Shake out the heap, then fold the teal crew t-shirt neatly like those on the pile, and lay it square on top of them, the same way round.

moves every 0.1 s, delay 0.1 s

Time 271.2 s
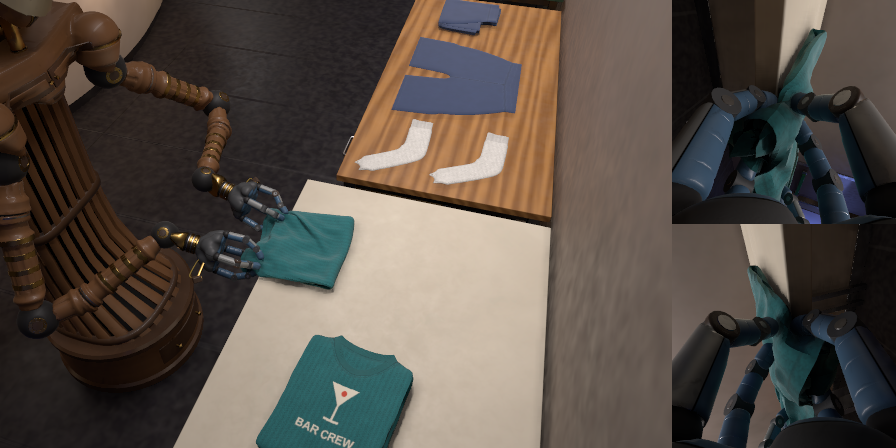C546 R440830526595525482500558581025t500479679i523500680m500523680r477500680e291836481 L455830575589525462545442568026t500522679i522500680m500476680r479500680e387809705

R499500500498499500500t500506499i493500499m500492498r508500499 L500500499502500498500t500494500i493500499m501508499r508500499
Rt500507499m500492498r508500499 L499500500502500499500t500493499i492500499m501506499r506500499
R499500499499500499500t500507499i493500499m500496498r509501498 Lt500496498i495500497m501505497r506500497
Rt500507499i492500499r504501498 Lt500486492i480500489m501520489r521500488
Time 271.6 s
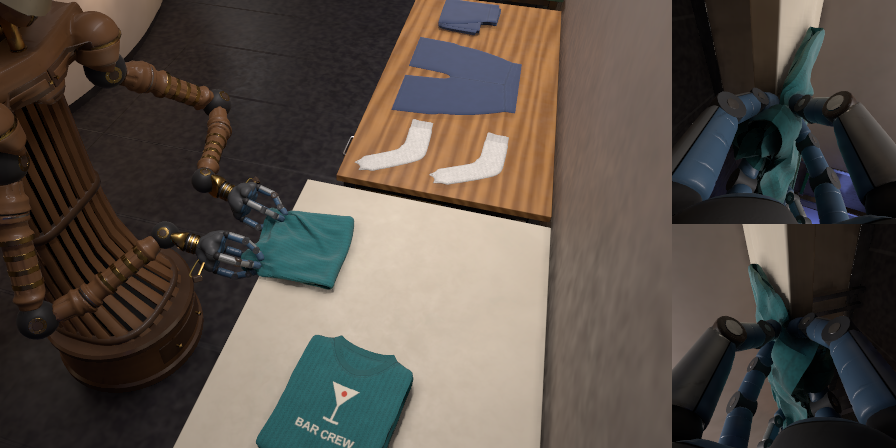C546 R440830527595525482499561579017t500484680i519500680m500520681r480499681e291835479 L455830575589524462544439565021t500519681i520500681m499478681r480500682e388808705

Rt500502498i492500498 Lt500477486i467500479m501534479r535501478
Rt500507496i490500494m500488494r512501494 Lt500471482i459500471m501541472r542501470
Rt500517490i476499485m500473485r527501485 L500500500t500474483i462500472
Rt500526484i464499474m501461474r539501474
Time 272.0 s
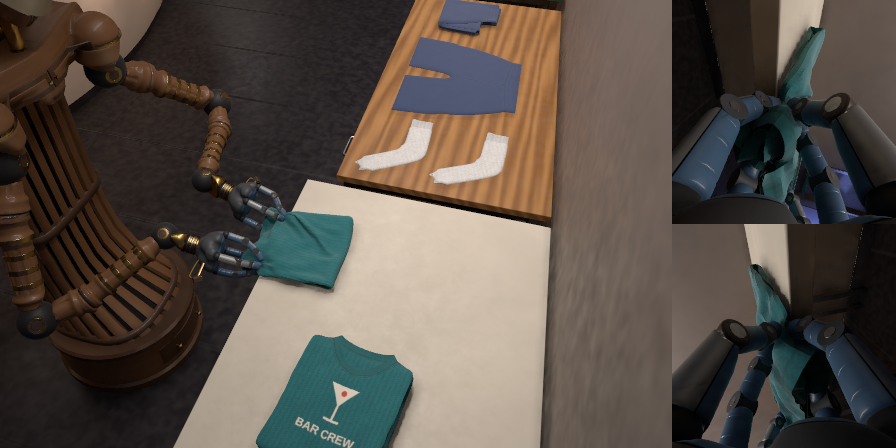C546 R440830526595524482500561579016t500486679i516501681m499521681r481499681e291835479 L455830575589524462544439565013t500514678i515500679m499482679r485500679e388808705

Rt500527482i461499471m501458470r540502471
hold
Rr534504474
hold
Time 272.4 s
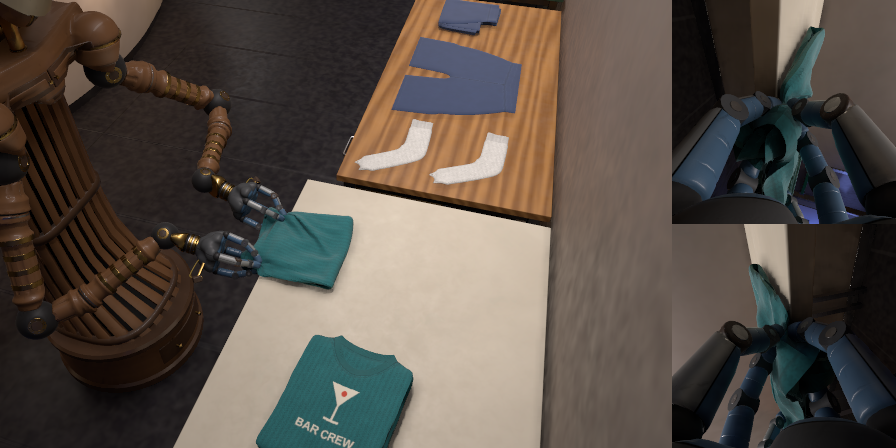C546 R440830526595524482500561579010t500490678i514503679m499519680r489496678e291835479 L455830575589524462544439565012t500514678i515499679m499483679r486500679e388808705

hold
Rr535504473
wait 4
R500495500500500501500 L500495500
R500490500 L500490500501500501500
R500483499500500502500 L500483500501500502500
R500477499501500503500 L500477500501500503500i463501473
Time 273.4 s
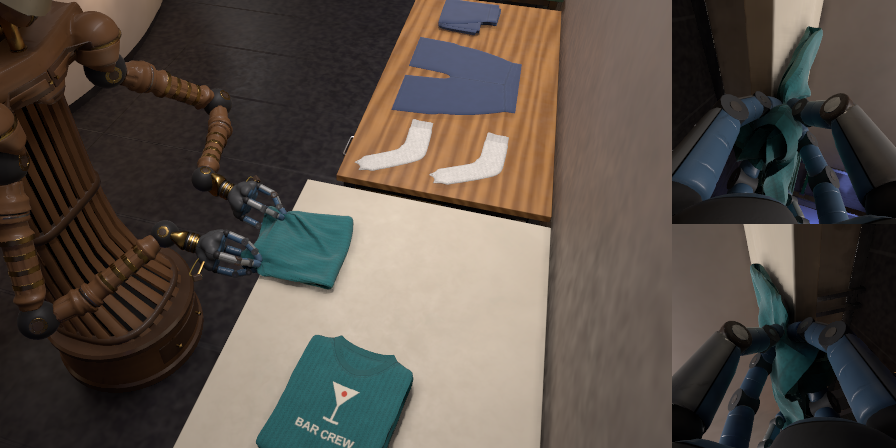C546 R440828526595525482499561579010t500490678i514503679m499519680r489496678e292834479 L455828575589525462545438565012t500514678i515499679m500483679r486500679e389807705

R501474500502500504500 L501474500501500504500
R502473499501500505500e521497501 L502473499501500505500
R503474499501500507500e526495500 L504473499503500506500
R504474498502500508500 L505474499503500508500
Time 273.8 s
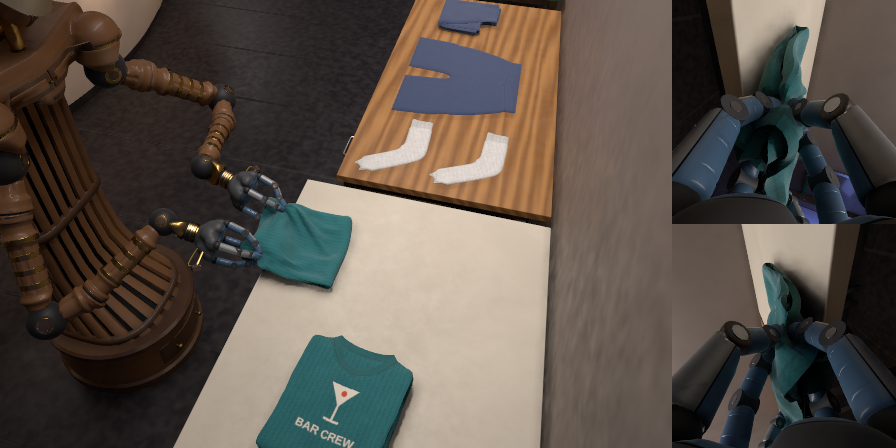C546 R441818526593531482495560580010t500490678i514503679m499519680r489496678e300833478 L456818574587531462549440564011t500514678i515499679m500483679r486500679e394801705

R507475498502500508500 L507475498503500509500
R509476497502500509500 L509476497504501509500
R510476496502500509500 L511476496504501508500
R512476496502500509500 L512476496503500508500
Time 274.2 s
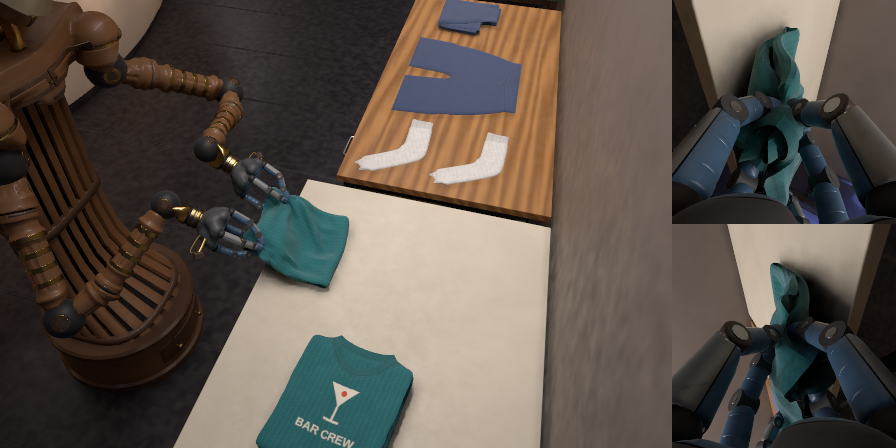C546 R445807525588544484487556582009t500490678i514503679m499519680r489497678e315826475 L459807573582544464557444560011t500513678i515499679m500483679r486500679e403791702

R513477495502499509500 L513476496503500509500
R514477495502499509500 L513477496504500509500
R514477495502500509500 L514477496504500509500
R514477495502500509500 L515477496503501509500
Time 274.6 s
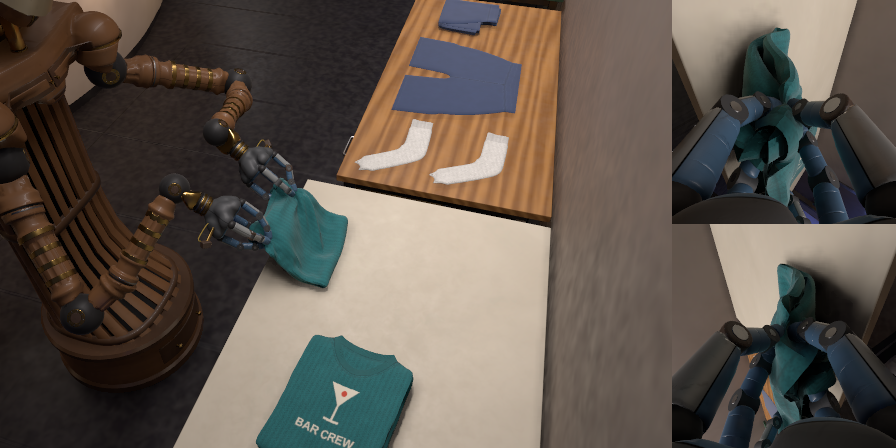C546 R451798523581557486478551583009t500490678i515503679m499519680r489497678e332814470 L465798572575557466564449557011t500513678i515499679m500483679r486500679e411780697

R514477495502500509500 L515477496503501509500
R514477495503499509500 L514477496503501508500
R515478495503499509500 L514478495503500508500
R515478495502500508500 L515478495503500509500
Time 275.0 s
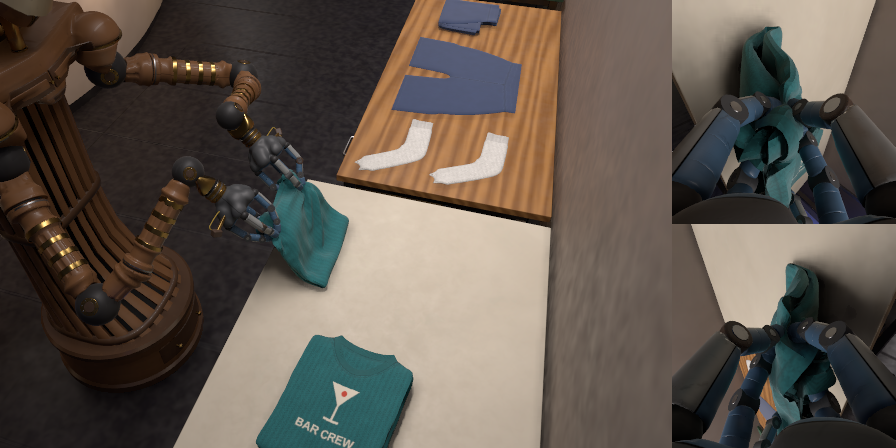C546 R457789521572569489471544585009t500490678i515503679m499519680r489497678e347800469 L472788570566568469571456554011t500513678i515499679m500483679r486500679e418768692

R516478495502500508500 L516478495503501509500r537500472
R516478495502499509500 L516478496503501508500
R516479494502499509500 L517478496503500508500
R517479494503500509500 L518478495503500509500
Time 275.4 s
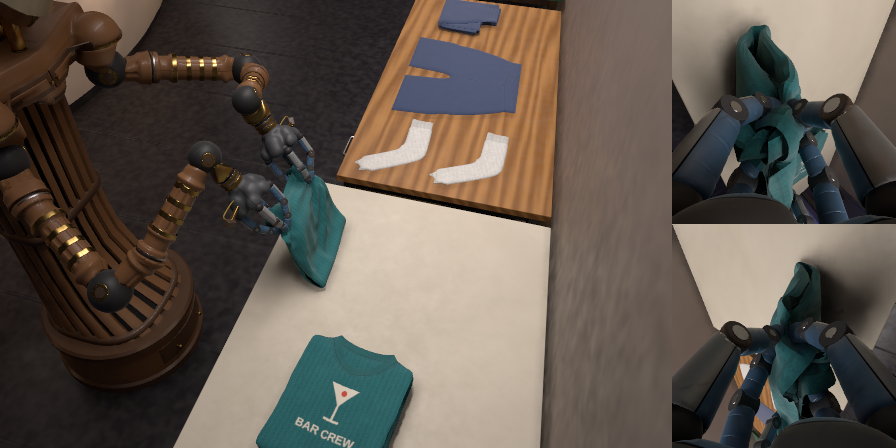C546 R465780519562578492465537586009t500490678i515503679m499519680r489497678e358786469 L479780567556578472577463551011t500513678i515499679m500483679r486500679e423758684

R518479494503500509500e520462502 L518479494503501509500
R519479494502499508500m501459471e518455499 L519479494503501508500
R518479493502499508500e516456501 L519479494503500508500
R518479493502499508500e515455503 L518480494503500508500
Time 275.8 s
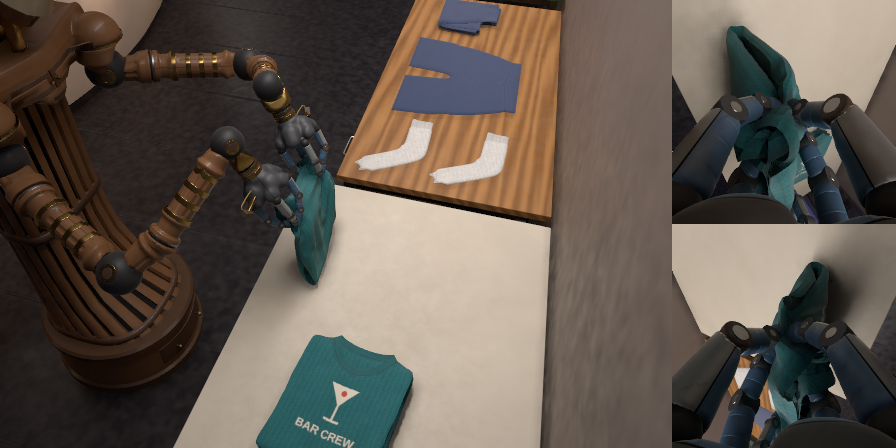C546 R473771516550587496459528587009t500490678i515503679m499519680r489497678e367769470 L488771565544586475583472549011t500513678i515499679m500483679r486500679e427747675

R519481493502500508500e515459508 L518481494503501507500
R517483494502500507500 L517483495503501507500
R513487496502500505500 L513487497502500505500
R508491496501500503500 L508491498501499503500
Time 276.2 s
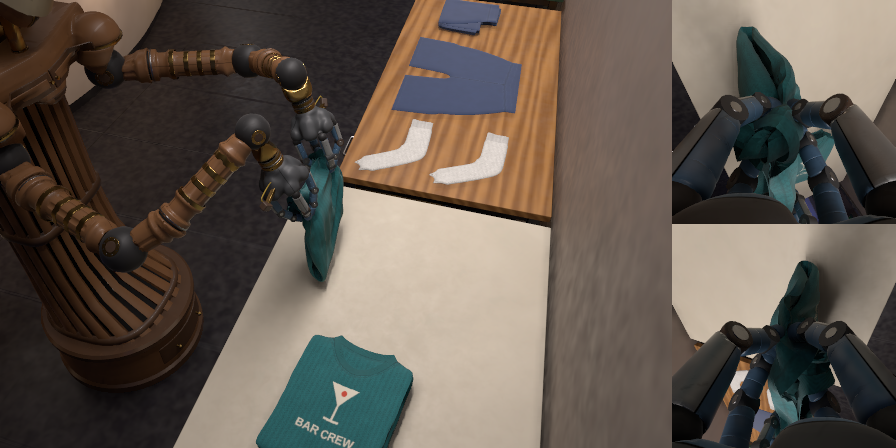C546 R481763514538593499455519587009t500490678i515503679m499519680r489497678e374751474 L496763562532592479586481547011t500513678i515499679m500483679r486500679e429738663

R503495498 L503494499
hold
hold
hold
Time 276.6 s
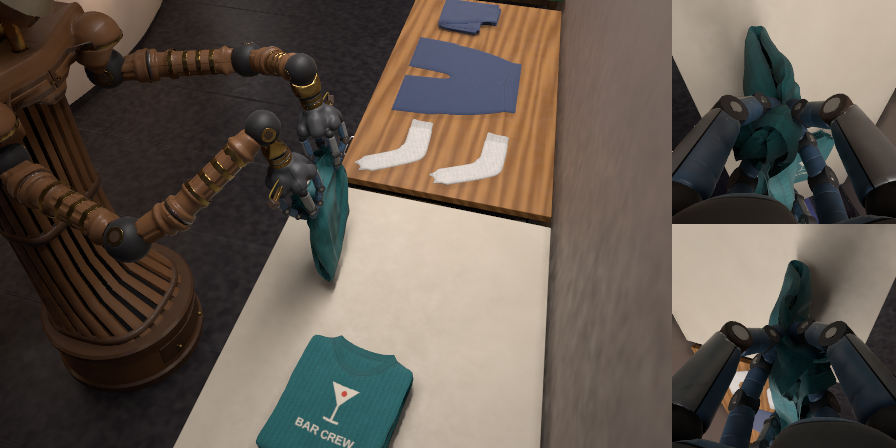C546 R484761513535594500455517588009t500490678i515503679m499519681r489497678e376747476 L498761561529593480586483548011t500513678i515499679m500483679r486499679e429735659

hold
hold
hold
hold
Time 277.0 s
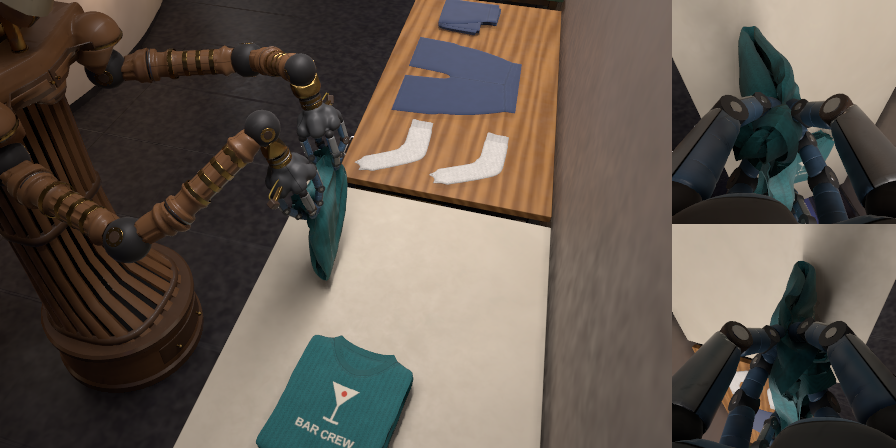C546 R484761513535594500455517588009t500490678i515503679m499519681r489497678e376748476 L498761561530593480586483548011t500513678i515499679m500483679r486499679e429735659

hold
hold
hold
R498496500 L499496501
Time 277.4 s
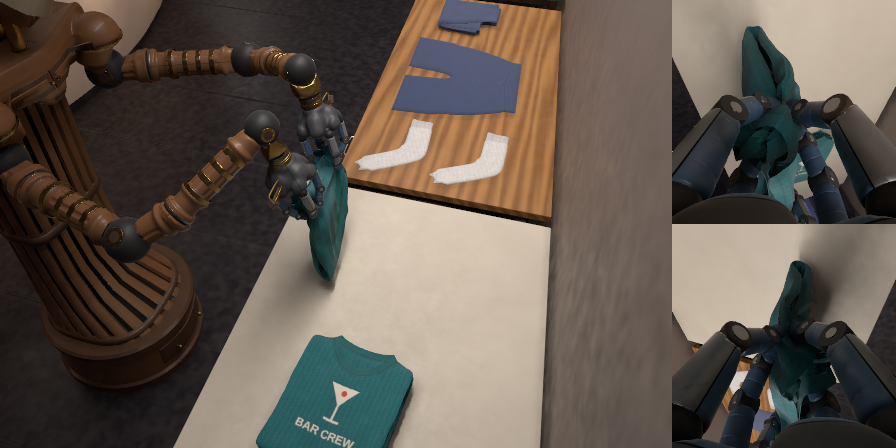C546 R484761513536593500455517588009t500490678i515503679m499519681r489497678e376748476 L498761561530593480586483548011t500513678i515499679m500483679r486499679e429735659

R498489500e501490502 L499489501e500490497
R498481500e501481502 L498481500e500481497
R498475500e502476502 L498475500e501476497
R498472500e503475503 L498472501e501477495
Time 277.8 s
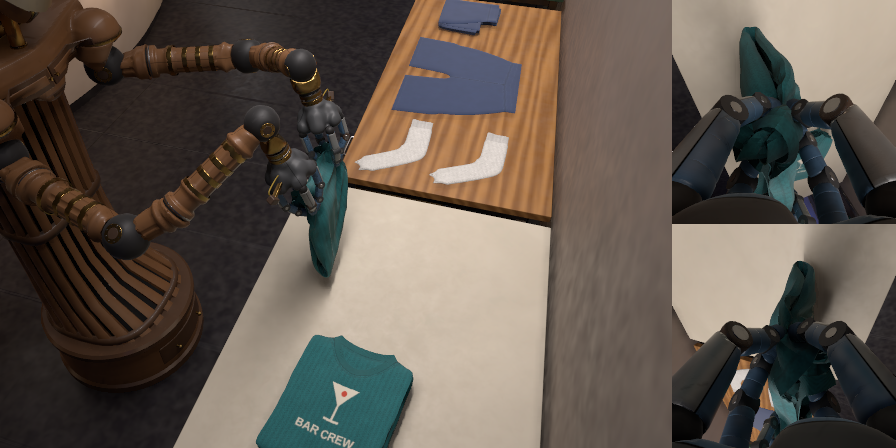C546 R484757513536593500455517588009t500490678i515503679m499519681r489497678e376743476 L499757561530593480586483548011t500513678i515499679m500483679r486499679e429730660

R499475500e503477504 L499475501e500479495
R499480500e502481503 L499480500e500482496
R499482500e502482503 L499482500e500483496
R499482500e501483502 L499482500e501484495
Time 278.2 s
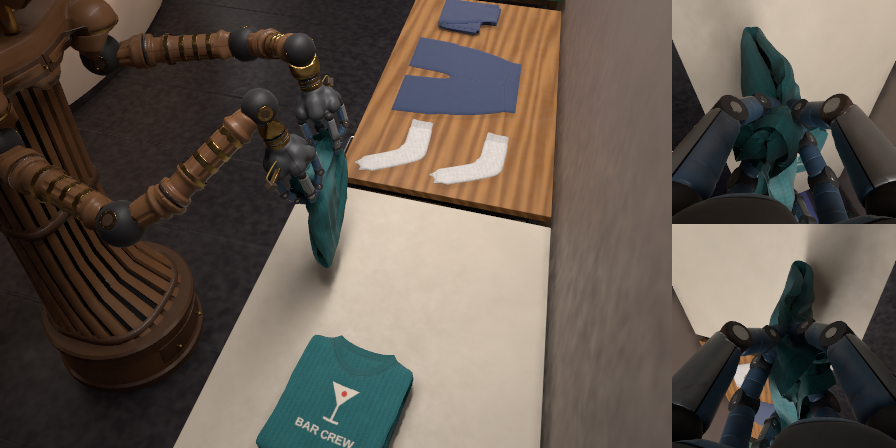C546 R484746513535593500455517588009t500490678i515503679m499519681r489497678e376733476 L498746562530593480586483548011t500513678i515499679m500483679r486499679e429720659

R498480501e501481502 L498480501e501482495
R498480501e501481502 L498480501e501481496
R498484500e501484502 L498484501e501484497
Re501491502 L499492501e500492498
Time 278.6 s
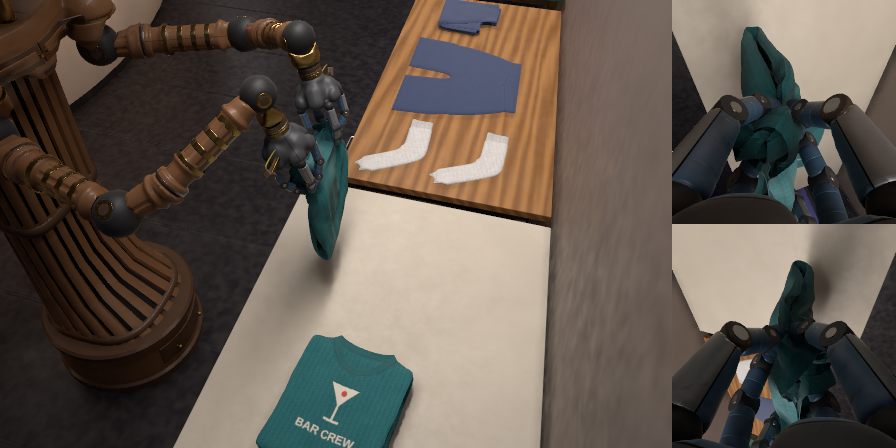C546 R484738513536593500455517588009t500490678i515503679m499519681r489497678e376725476 L498738562530593480586483548011t500513678i515499679m500483679r486499679e429712659

hold
hold
hold
hold
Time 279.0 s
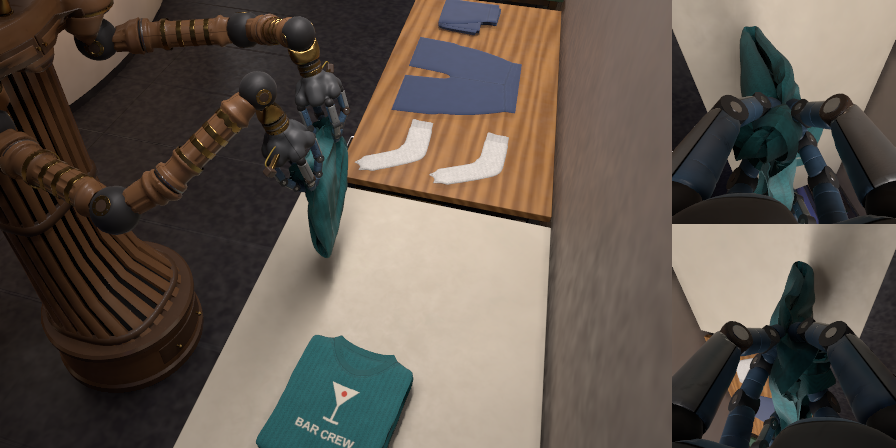C546 R484737513535594500455517588009t500490678i515503679m499519681r489497678e376723476 L499737562530593480586483548011t500513678i515499679m500483679r486499679e429710660

hold
hold
B501497502
B503492505
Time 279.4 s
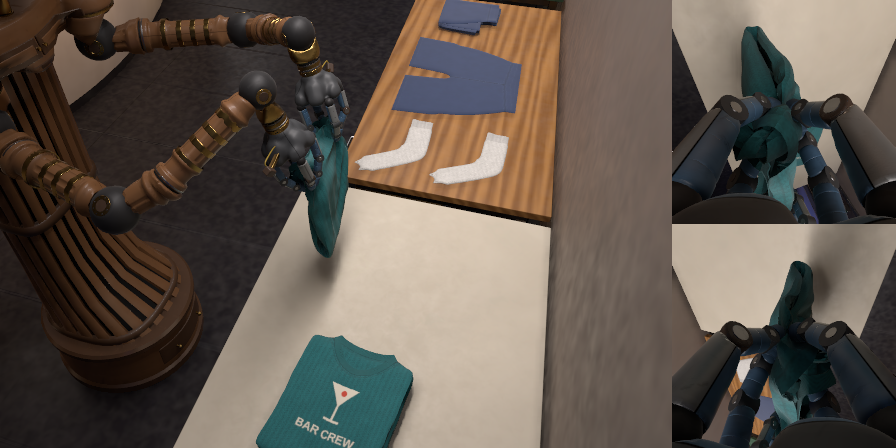C546 R484736513536593500455517588009t500490678i515503679m499519681r489497678e376723476 L498736562530593480586483548011t500513678i515499679m500483679r486499679e429710660

B505485509
B507478513
B509472517
B511467520
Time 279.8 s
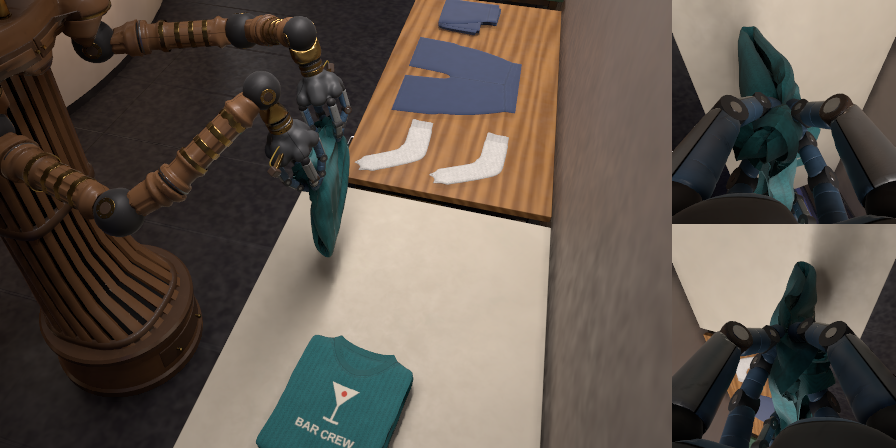C546 R486736513535594501453517586009t500490678i515503679m499519681r489497678e380723472 L500736562530593481585483550011t500513678i515499679m500483679r486499679e428710657

B513462523
B515457526
B517452529
B519448532
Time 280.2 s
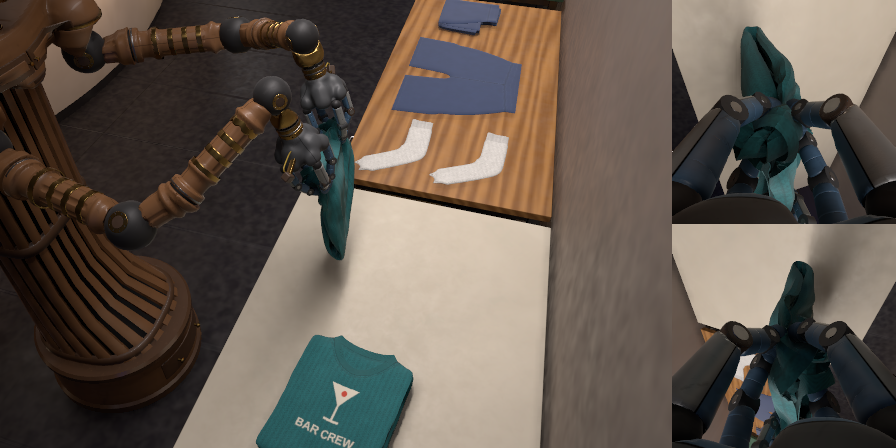C546 R493736509535593503447517583009t500490678i514503679m499519681r489497678e389723462 L503736559532593483581483556011t500513678i515499679m500483679r486499679e424710650

B520444534
B521441536
B523439538
B524437539
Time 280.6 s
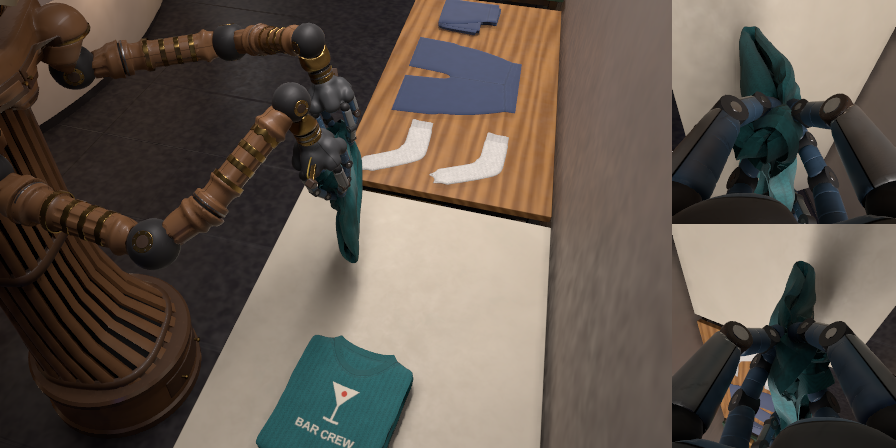C546 R503736506535594507438517577009t500490678i514503679m499519681r489497678e405723448 L508736556533593486575483564011t500513678i515499679m501483679r486499679e420710638

Rt500524483 B524435540
B524434541
B524434541
B524434540
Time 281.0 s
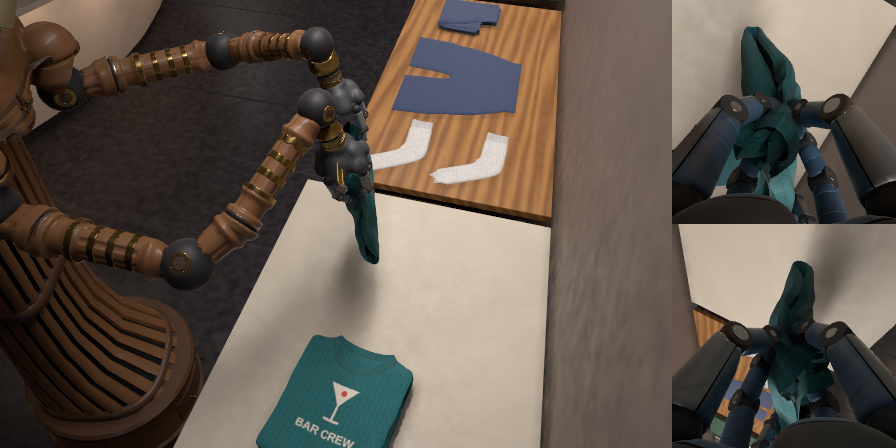C546 R516736504533594511429517568009t500490678i514504679m498519681r489497678e426723434 L514736554535593491566483573011t500513678i515499679m501483679r486499679e417710625

B523435539
Rm502459470 B523437539
B522440538
B521442536
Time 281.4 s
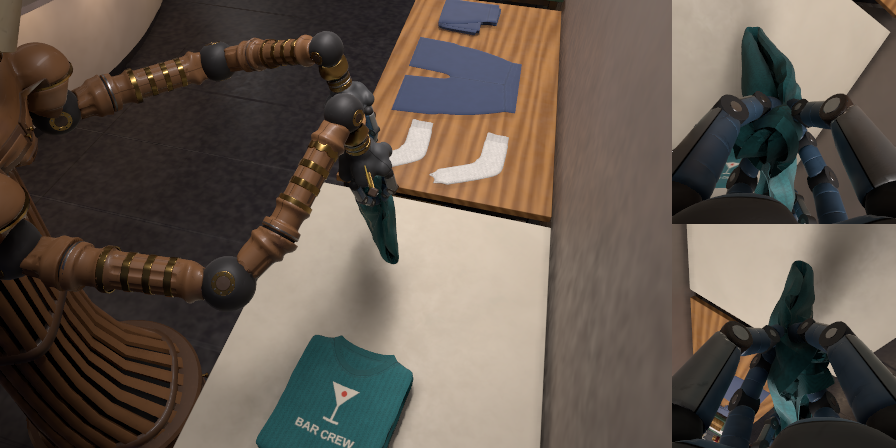C546 R529736502532594516421517559009t500490678i514504679m498519681r489497678e448723422 L521736553536593495557483581011t500513678i515499679m501483679r487499679e415710611

R498498501 B520445533
B518449531
B516454529
B515458526
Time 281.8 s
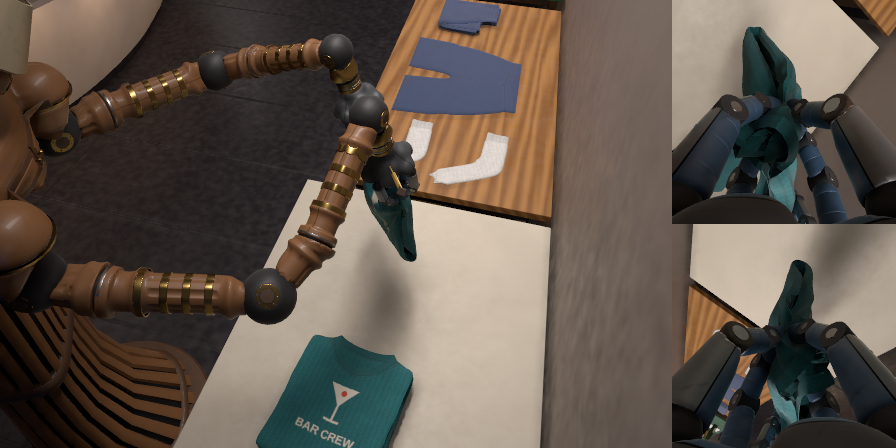C546 R540736503530594519415517550009t500490678i514504679m498519681r489497678e468723415 L526736552536593499548483586011t500513678i515499679m502483679r487499679e415710599

B513463523
B511469519
B509474515
B506480512
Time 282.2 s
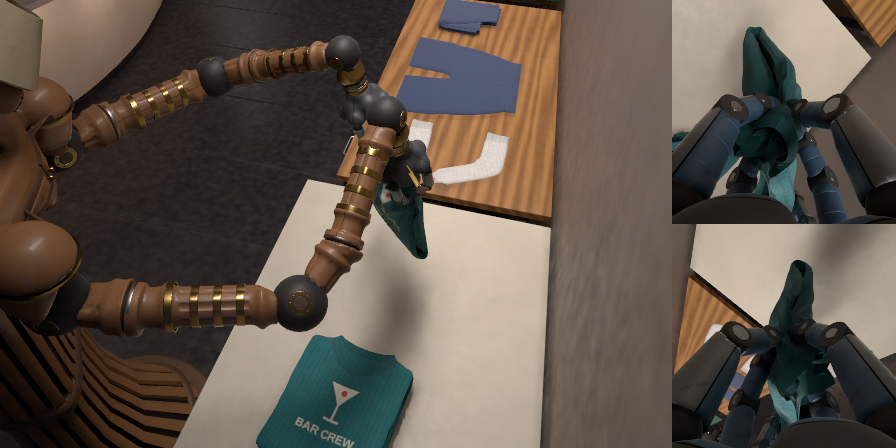C546 R547736504528594521412517544009t500490678i514504679m498519681r489497678e482723411 L530736552536593502541483589011t500513678i515499679m502483679r487499679e416710591

B504487509
B502493504
hold
hold
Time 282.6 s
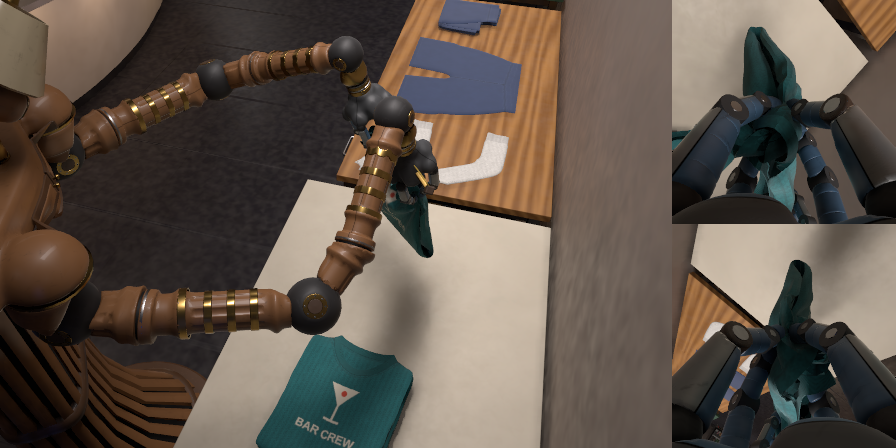C546 R550736505528594522411517542009t500490678i514504679m498519681r489497678e487723410 L532736552536593503539483590011t500513678i515500679m502483679r487499679e416709587

hold
hold
hold
hold
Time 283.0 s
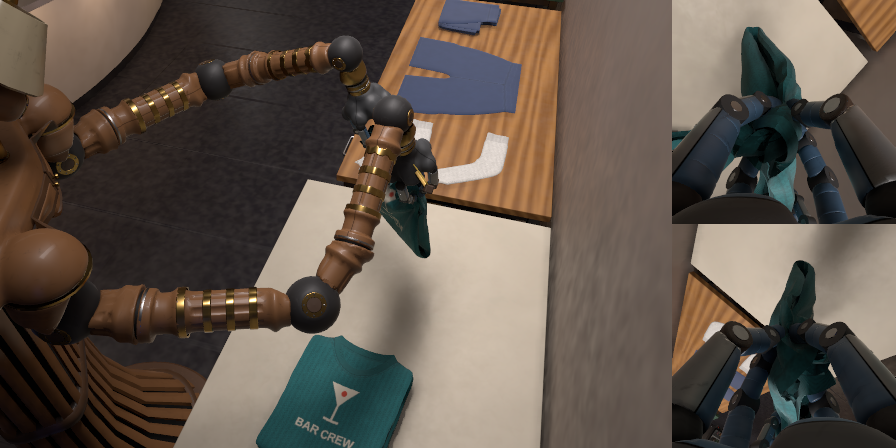C546 R549736505528594522411517542009t500490678i514504679m498519681r489497678e487723410 L531736553536593502539483590011t500513678i515500679m502483679r487499679e416710587

hold
hold
hold
hold
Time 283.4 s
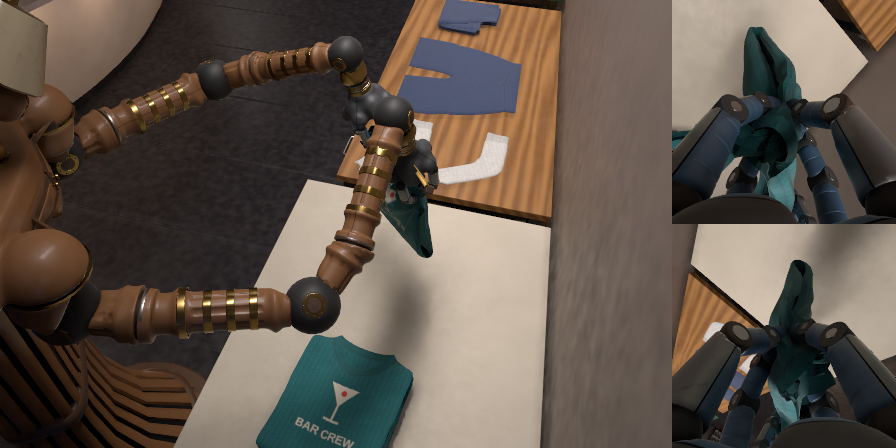C546 R549736505528594522411517542009t500490678i514504679m498519681r489497678e487723410 L531736552536593502539483590011t500513678i515500679m502483679r487499679e416710587

hold
hold
hold
L498499498
R498499495500498500500 L496499494500499500500
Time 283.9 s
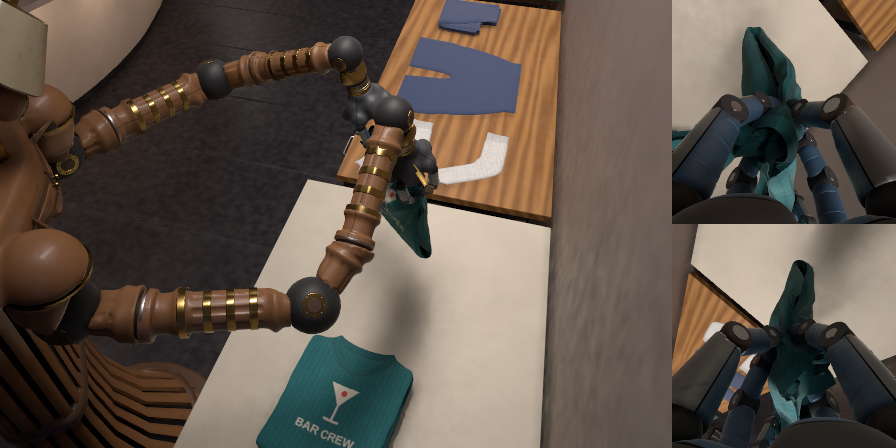C546 R549736505528594522411517542009t500490678i514504679m498519681r489497678e487723410 L531736552536593502539483590011t500513678i515500679m502483679r487499679e416710587

R498499490500496501500 L493500488500497501500
R499500483499494502500e501495486 L490500478499495502500
R498500477499493502500e502491479 L487500471499493503500
R498499473499492503500e501490476 L484499467499492503500
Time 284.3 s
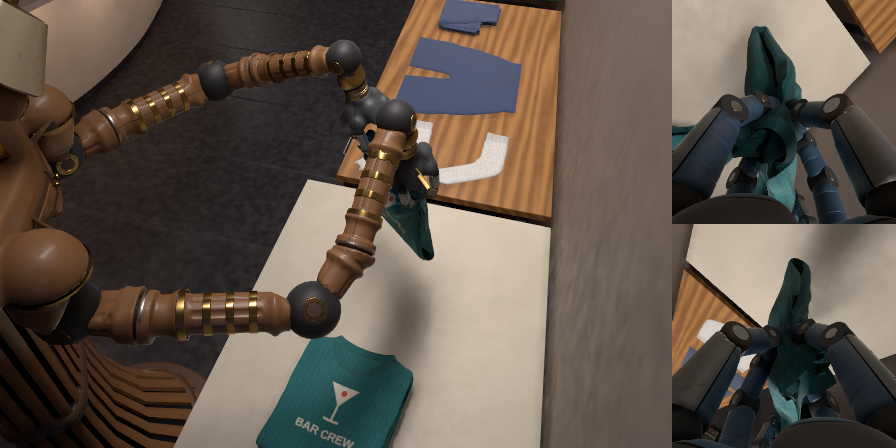C546 R549737501526594522408516537009t500490678i514504679m497519681r489497678e487722405 L529737547534594503535484592011t500513678i515500679m502483679r487499679e417710586

R497500471499491504500i463496472e500490474 L483499465499491503500
R497500471498491503500e500490477 L483501464498491504500e510495487
R497500472498491503500e499491479 L484501464498491504500e508486488
R497500473498490504500e499489480 L484500465498491503500e508483488
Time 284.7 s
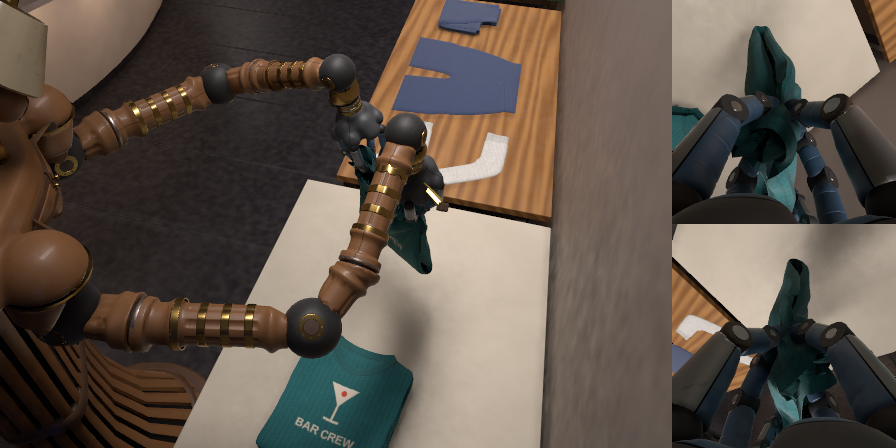C546 R548737489519595523404513524009t500490678i514504679m497519681r489497678e488718393 L522737532530595506523487596011t500513678i516500679m502483679r487499679e421709582

R497500472498490504500e498492482 L483500464497491503500e507480488
R496500473498491503500e498491483 L483500464497491504500e508485486
R495500474498491503500e497487482 L484499464497492503500e510488484
R496500474497491503500e497484483 L484500464497492503500e509486484
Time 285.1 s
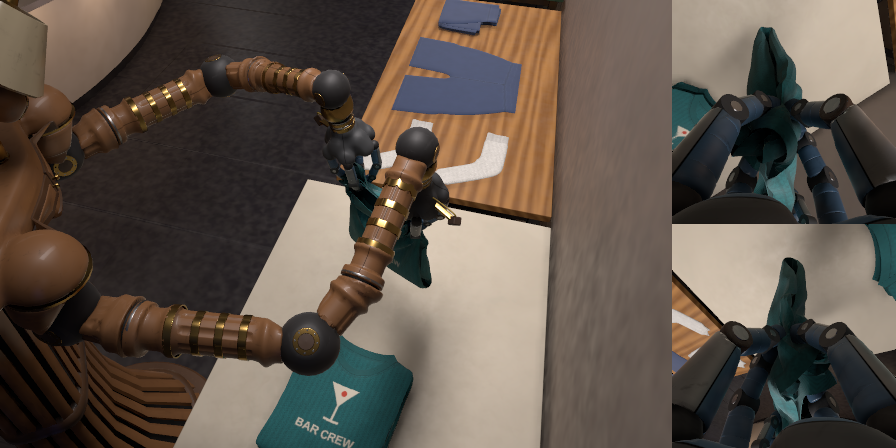C546 R547738477511597523401509510009t500490678i514504679m497519681r489497678e487714382 L515738516525597507509491599011t500513678i516500679m503483679r487498678e423701577

R496500474497491503500e496485484 L484500464497491503500e510489482
R496500475497491503500e497490487 L484500464497491503500e512498480
R496500475497491503500e497490488 L484500464497491503500e512499479
R495500476497491502500e496487487 L485501464497491503500e509489480
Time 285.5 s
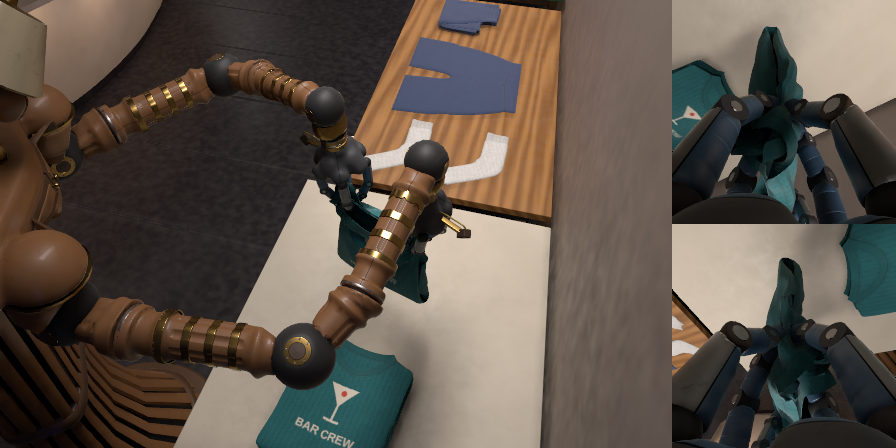C546 R546739465504598520400505495009t500490678i514505679m496519681r489497678e484708373 L508739499520598506496494600010t500513678i516500679m503483679r487498678e427696570

R495499476497491502500e496489488 L485501463497491502500e507486481
R494499476497491502500e496489490 L484499463496491502500e509494480
R494500476497491502500e495487490 L485500464496492502500e511502479
R494500478497491502500e496490492 L486500466497492502500e511504479
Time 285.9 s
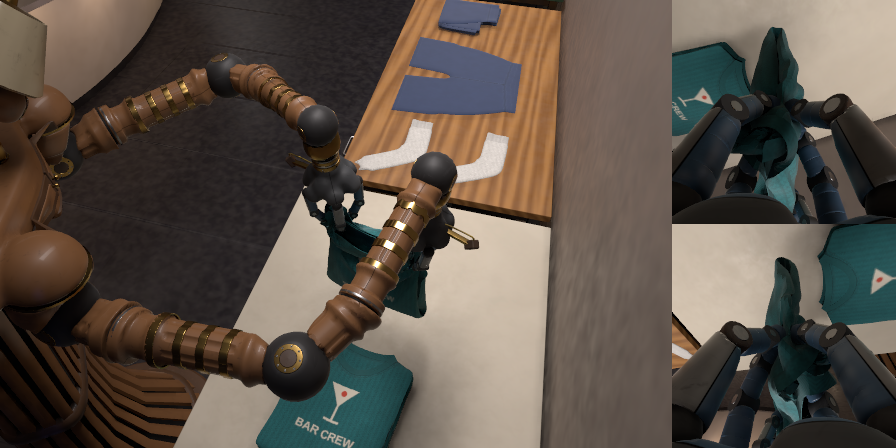C546 R544739454499599516402502481009t500490678i513505679m496519681r489497678e482703365 L502739482516599505482498598010t500513678i516500679m504483679r487498678e431691562

R495499480497492502500e496489494 L487500469497492502500e510503480
R496500485498494502500e497489496 L490500477497494501500e507503485
R497499491498497501500e498491499 L493500486498497501500e504503491
R497499497499498500500e501496503 L496499494
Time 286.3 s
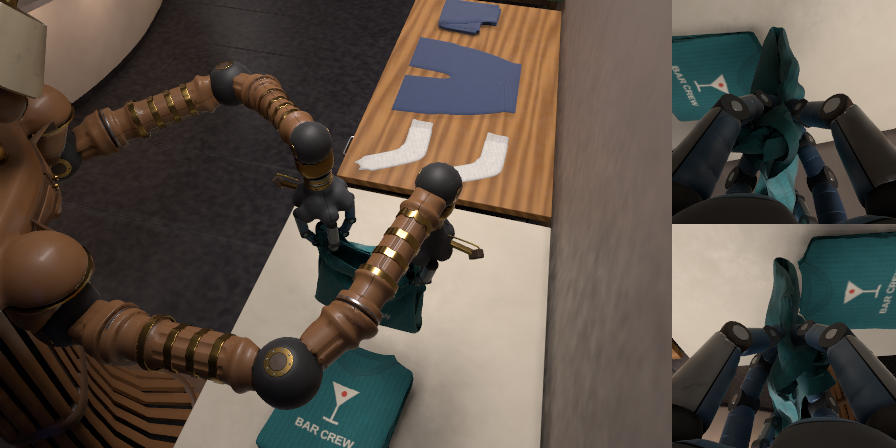C546 R542740444494599512405498470009t500490678i513505679m496519681r489497678e479698360 L497740468513599503471501596010t500513678i516500679m504483679r487498678e435692554

R498499500e501500503
hold
hold
hold
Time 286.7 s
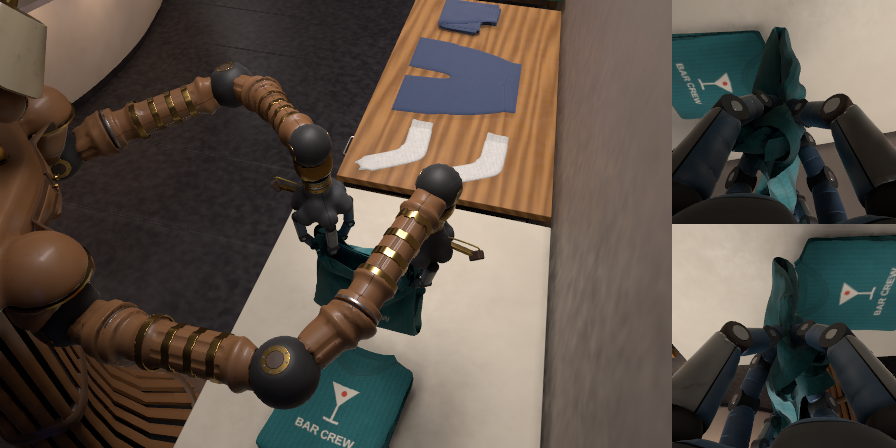C546 R542740443494599511405498468009t500490678i513505679m496519681r489497678e479696359 L497740466512599502470502595010t500513678i516501679m504483679r487498678e435692553

hold
R498498501 L497499501
R498498502
hold
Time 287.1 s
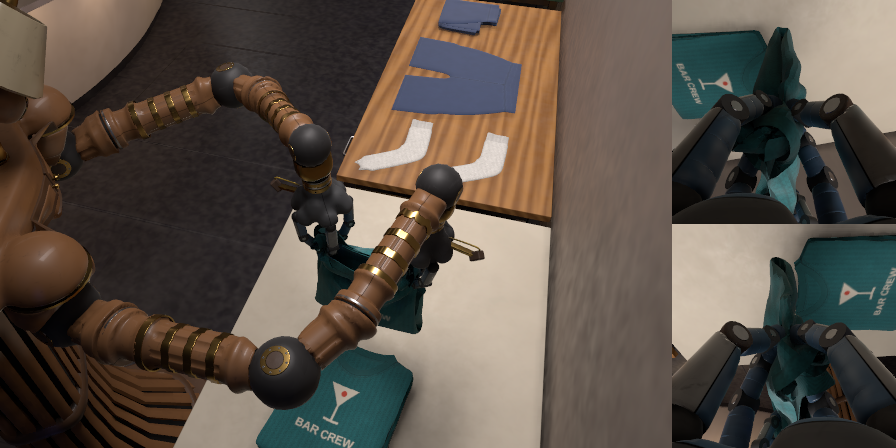C546 R542740443494599511405498468009t500490678i513505679m496519681r489497678e479696359 L497740466512599502470502595010t500513678i516501679m504483679r487498678e435692553

hold
hold
hold
hold
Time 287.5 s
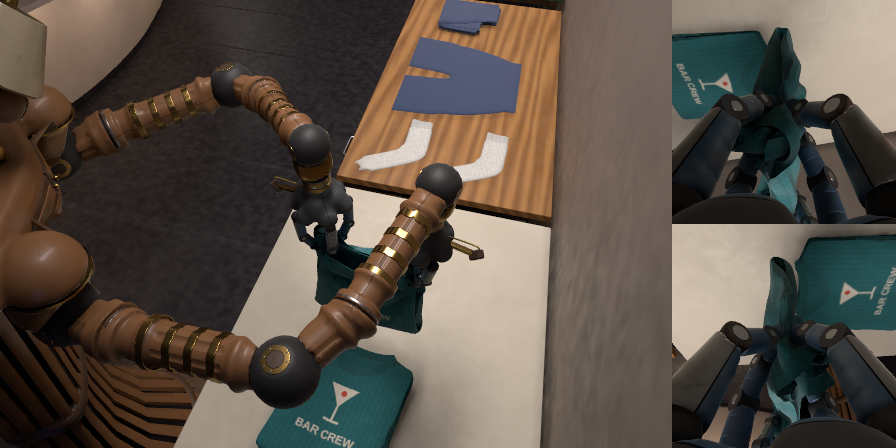C546 R542740444494599511405498468009t500490678i513505679m496519681r489497678e479696360 L496740466512599502470502595010t500513678i516501679m504483679r487498678e435692553

hold
R496498496 L496498496
R494498490 L493498491
R491499482 L491499483
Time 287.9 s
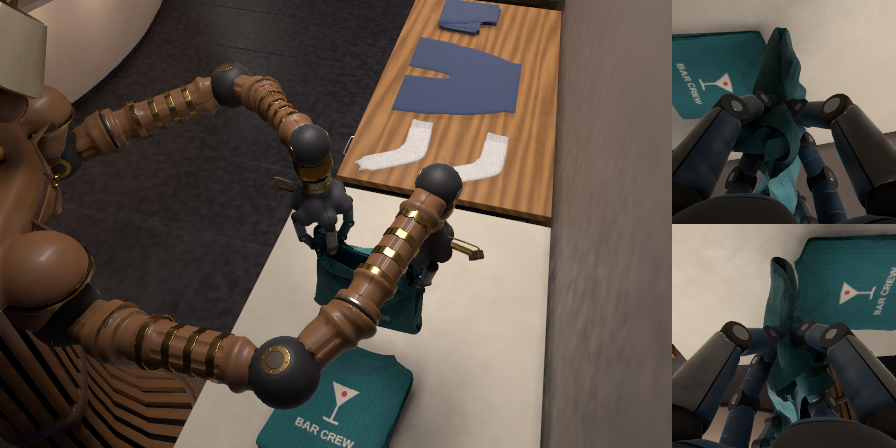C546 R541740443494599511405498468009t500490678i513505679m496519681r489497678e478696359 L496740466512599502470502595010t500513678i516501679m504483679r487498678e435692552

R489499477 L489499476
R488499472499500501500e490502479 L487499472499499500500
R487499471e490500480 L487499472
R487499471e489502479 L487500472499500500500
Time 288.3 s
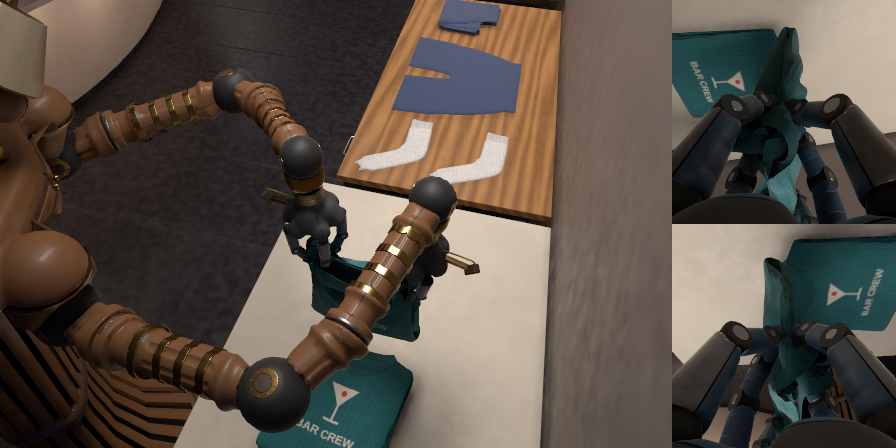C546 R537740433494599511405498469009t500490678i513505679m496519681r489497678e474697350 L492740455512599501469503595010t500513678i516501679m504483679r487498678e438692546

R487499471e486495478 L487499471
R487499471499500501500e484486479 L487499471499500501500
R487498470498500501500e485489481 L486499471
R487498471 L486499471498500500500
